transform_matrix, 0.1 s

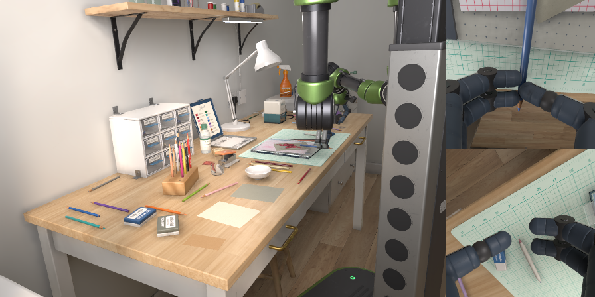R 380 -360 820, 0 0 -100, 9 100 0, 17, tips 0 -18 129, 12 17 130, -12 17 130. L 305 -150 770, 0 0 -100, 30 -95 0, 0, tips 0 8 128, 12 -8 131, -12 -8 131. Base. Camera -493 996 1188, 75 -60 -28, -63 -77 -6
right matrix: -0.996 0.088 -0.004 0.380 0.088 0.996 0.003 -0.360 0.004 0.002 -1.000 0.820; gripper: 0.017; thumb: 0.000 -0.018 0.129; index: 0.012 0.017 0.130; middle: -0.012 0.017 0.130
left matrix: 0.953 0.303 -0.003 0.305 0.303 -0.953 0.000 -0.150 -0.003 -0.001 -1.000 0.770; gripper: 0.000; thumb: 0.000 0.008 0.128; index: 0.012 -0.008 0.131; middle: -0.012 -0.008 0.131
base: 0.000 0.000 0.000

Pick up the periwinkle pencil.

right matrix: -0.996 0.088 -0.004 0.380 0.088 0.996 0.002 -0.360 0.004 0.002 -1.000 0.820
left matrix: 0.953 0.303 -0.003 0.305 0.303 -0.953 -0.001 -0.150 -0.003 0.000 -1.000 0.761; thumb: 0.000 -0.005 0.119; index: 0.012 0.003 0.124; middle: -0.012 0.003 0.124
